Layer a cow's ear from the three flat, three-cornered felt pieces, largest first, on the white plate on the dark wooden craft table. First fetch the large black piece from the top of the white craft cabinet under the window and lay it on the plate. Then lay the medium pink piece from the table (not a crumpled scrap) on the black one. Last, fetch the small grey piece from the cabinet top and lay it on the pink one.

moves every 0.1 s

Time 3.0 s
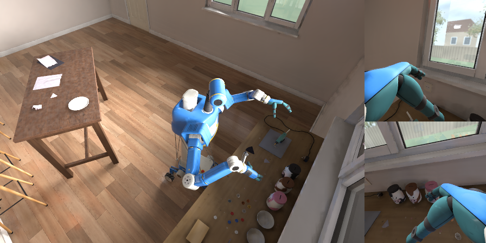C549 R621793396550566555560519422096t515488623i521606624m504606625e517808381 L686761496534553423407533481096t515512623i521394624m504394625e654800590

R499499501 L499499501
R499497501 L499497501
R499491501e501493500 L499491501e500493500
R499483500e500485500 L499483501e500485500
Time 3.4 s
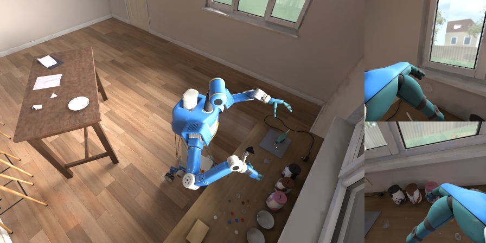C549 R622790396550566555560519422096t515488623i521606624m504606625e517807381 L687759496534553423407533481096t515512623i521394624m504394625e654799590

R499477501e500479500 L499477501e500479499
R498473501e501475499 L498473501e501476498
R499471501e502474499 L499471501e502474498
R499474501e502476499 L499474501e501476499
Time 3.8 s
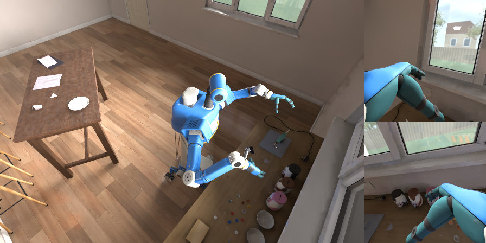C549 R621779396550566555560519422096t515488623i521606624m504606625e517797380 L686747496534553423407533481096t515512623i521394624m504394625e655789590

R499478501e501479500 L499478501e500479499
R499478501e501480500 L499479501e500480500
R499479501e501481500 L499480501e500481500
R499480501e501481500 L499481501e500482500
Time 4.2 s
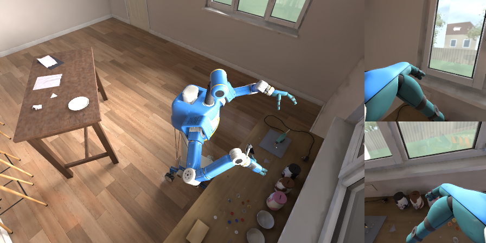C549 R621770396550566555560519422096t515488623i521606624m504606625e517788380 L686739496534553423407533481096t515512623i521394624m504394625e655780590

R500479501e501480500 L499479501e500481499
R500478501e501479500 L499477501e500479499
R499480501e500481501 L499480501e499481501
R498486501e498485501 L499486501e498485502
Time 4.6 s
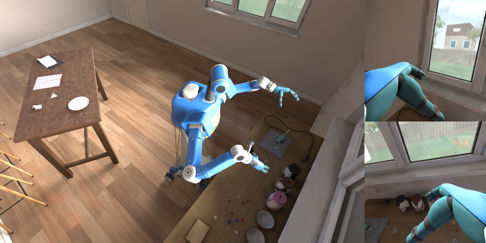C549 R621762396550566555560519422096t515488623i521606624m504606625e517779381 L686731496534553423407533481096t515512623i521394624m504394625e654771590

R499493501 L499493501
hold
hold
R499498500
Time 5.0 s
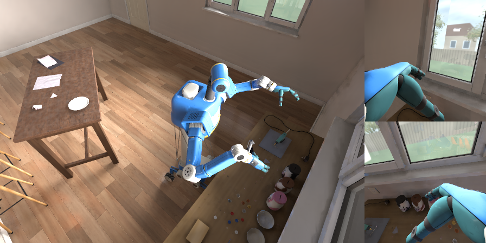C549 R622762396550566555560519422096t515488623i521606624m504606625e517777381 L687730496534553423407533481096t515512623i521394624m504394625e654769590

hold
hold
Ri499500500m500493500
Ri497500500m500467494
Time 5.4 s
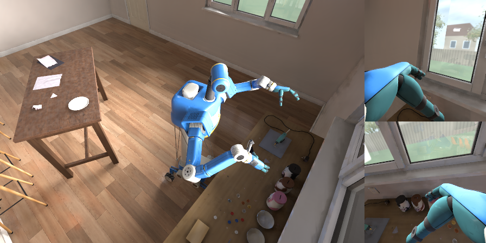C549 R621762396550566555560519422096t515488623i521606624m504602625e517777381 L686730496534553423407533481096t515512623i521394624m504394625e654769590

Ri495500500m501445473
Ri495500500m502449457
Rm502472461
Rm501491478
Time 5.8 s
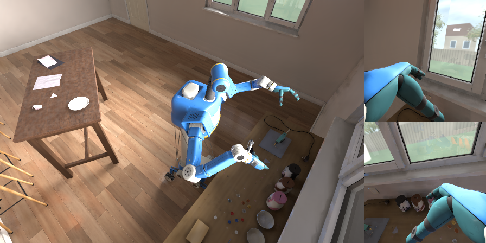C549 R621762396550566555560519422072t515488623i515605624m506544582e517777381 L687730496534553423407533481096t515512623i521394624m504394625e654769590

Rm501497491
Rm500499494
Rm500500496
hold
Li499500500m500510500
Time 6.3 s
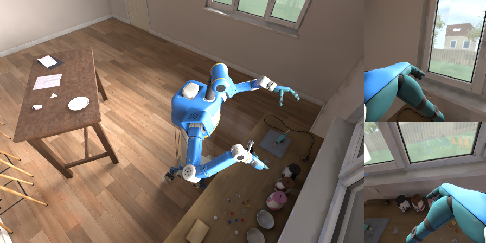C549 R621762396550566555560519422072t515488623i515605624m506543575e517777381 L686730496534553423407533481096t515512623i521394624m504394625e654769590

Li497500500m500534493
Li495500500m501555471
Li495500500m502549457
Lm502527462
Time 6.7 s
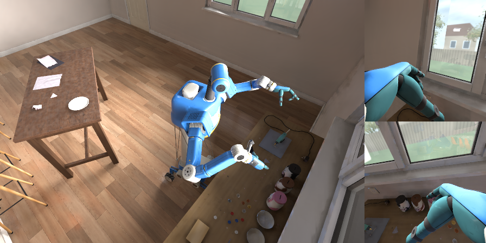C549 R621762396550566555560519422072t515488623i515605624m506543575e517777381 L686730496534553423407533481075t515512623i517395624m505449599e654769590

Lm501508479
Lm500503492
Lm500500495
Lm500500496
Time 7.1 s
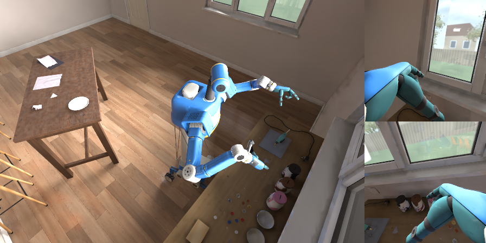C549 R621762396550566555560519422072t515488623i515605624m506543575e517777381 L686730496534553423407533481071t515512623i515395624m506457577e654769590

hold
hold
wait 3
R499499502t500501501i500498501 L499500501t500499501i500502501
R501504509498499500500t500512502i500483502 L501506499501500501500t500488502i500517502
